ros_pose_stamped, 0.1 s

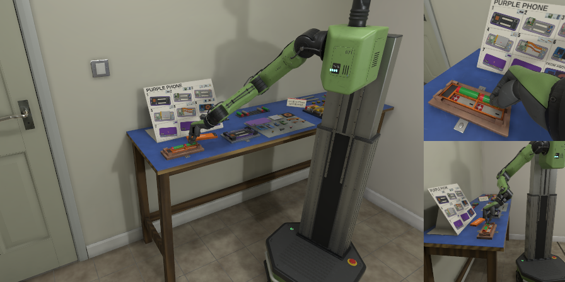R 373 -586 47, 41 -15 -90, -27 -96 4, 0, tips 13 40 125, 17 50 125, 7 43 69, -10 41 61. Base. Camera 1310 447 722, -65 -62 -44, -69 72 1
pose: {position: {x: 0.3729, y: -0.5859, z: 0.0469}, orientation: {x: 0.967, y: -0.126, z: 0.217, w: 0.048}}
gripper: {position: 0.0000}
thumb: {thumb_x: 0.0126, thumb_y: 0.0404, thumb_z: 0.1247}
index: {index_x: 0.0172, index_y: 0.0501, index_z: 0.1253}
middle: {middle_x: 0.0065, middle_y: 0.0433, middle_z: 0.0689}
ring: {ring_x: -0.0099, ring_y: 0.0412, ring_z: 0.0610}
base: {forward: 0.0000, left: 0.0000, turn_left: 0.000}

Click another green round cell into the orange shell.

pose: {position: {x: 0.3727, y: -0.5880, z: 0.0348}, orientation: {x: 0.967, y: -0.128, z: 0.215, w: 0.042}}
gripper: {position: 0.0004}
thumb: {thumb_x: 0.0146, thumb_y: 0.0460, thumb_z: 0.1227}
index: {index_x: 0.0172, index_y: 0.0481, index_z: 0.1243}
middle: {middle_x: 0.0065, middle_y: 0.0433, middle_z: 0.0687}
ring: {ring_x: -0.0099, ring_y: 0.0407, ring_z: 0.0609}
base: {forward: 0.0001, left: 0.0000, turn_left: 0.000}
